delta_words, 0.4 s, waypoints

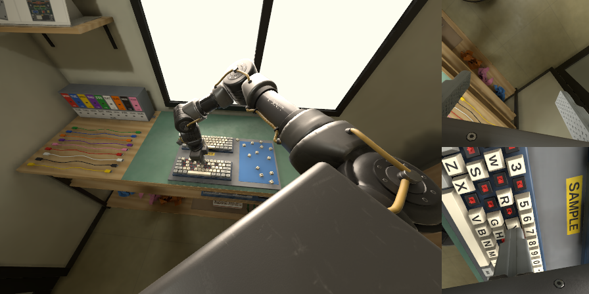R -92 623 426, 14 99 -1, 10 -1 99, 0. L -585 262 3, 0 100 0, -84 0 -54, 110. Head -33 50. Camera 1457, 0 77 64, 100 0 0

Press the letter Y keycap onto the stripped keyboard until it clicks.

R right 19 up 18 away 5 cw 1 open 22 L left 1 away 3 tipaway 0
